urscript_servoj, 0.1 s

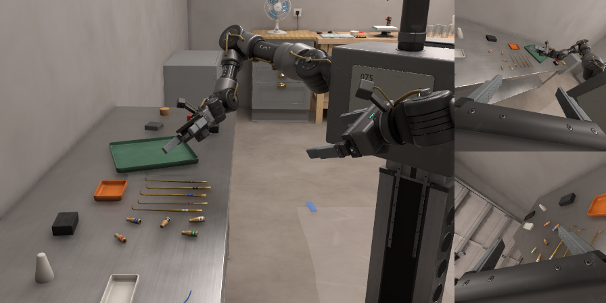R joints 40 103 -91 130 39 2 -73, 441 -463 172, 92 37 -14, 22 -76 -61, 110. L joints 71 39 -39 117 -63 23 -75, 465 56 320, -7 -92 -37, -94 -6 34, 110. Torso joints 711. Camera 1188 543 606, -64 -69 -35, -73 68 0
servoj([0.7003, 1.8005, -1.5910, 2.2677, 0.6751, 0.0276, -1.2828]) # right
rq_move(0) # right
servoj([1.2454, 0.6781, -0.6767, 2.0439, -1.1064, 0.4097, -1.3104]) # left
rq_move(0) # left
set_torso([0.711])

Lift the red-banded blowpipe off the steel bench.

servoj([0.6910, 1.6011, -1.5953, 2.2936, 0.6885, -0.2455, -1.2423]) # right
servoj([1.2438, 0.6785, -0.6760, 2.0464, -1.1052, 0.4088, -1.3093]) # left
